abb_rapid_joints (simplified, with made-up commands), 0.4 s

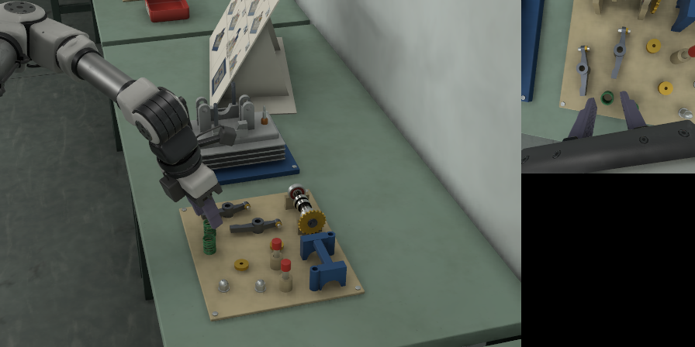R joints -60 90 99 141 116 82 94, 610 -55 906, 32 0 -95, 4 -100 1, 38. Torso joints 684. Base. Camera 82 -1001 1695, 47 69 -55, 83 -56 -1
MoveAbsJ [-59.6,89.7,99.3,140.9,116.0,82.3,94.0], v10, fine, tool0;
g_MoveTo 38.1;
Set_torso [684.4];
Set_base [0.0,0.0,0.0];

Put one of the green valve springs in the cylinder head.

MoveAbsJ [-59.4,88.1,102.0,139.6,118.7,81.7,94.6], v50, fine, tool0;
Set_torso [683.5];
